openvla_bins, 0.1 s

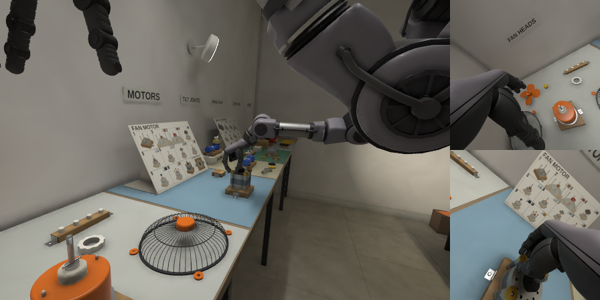R 31 82 887, -5 98 20, -93 -12 35, 14, tips 14 31 125, 22 60 125, 5 61 126, -12 43 56, -28 40 51. L -161 -84 202, -5 98 20, 99 8 -15, 96, tips 15 12 123, 26 -105 124, 5 -106 125, -16 -106 122, -40 -102 103. Base. Camera 360, 5 -98 -20

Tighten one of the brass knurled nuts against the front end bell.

128 128 128 128 128 128 41 128 128 129 128 128 128 128 129 128 128 128 128 128 128 128 128 128 128 128 128 128 255 128 128 128 128 128 128 128 128 128 128 128 128 128 128 128 128 128 128
